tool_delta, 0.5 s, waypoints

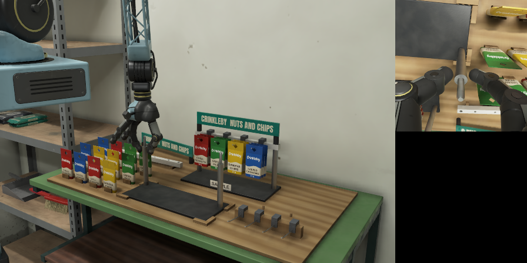R -190 449 1423, 0 100 0, -84 0 54, 24, tips 0 -25 176, 30 125 157, 0 23 178, -30 125 157. Camera 614, 0 26 96, 100 0 0

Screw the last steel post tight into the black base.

R500501500499500379499t500501500i500500500m500500500r500500500
